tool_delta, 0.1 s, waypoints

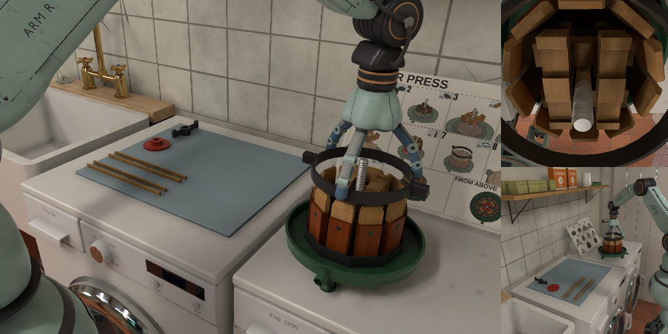R 195 341 639, 0 100 0, 44 0 -90, 142, tips 0 -92 140, 78 44 142, -79 45 141. Base. Camera 523, 1 46 89, 100 -1 0

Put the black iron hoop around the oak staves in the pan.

R500500501500500501500t501530509i465477509m534477510 B500500500
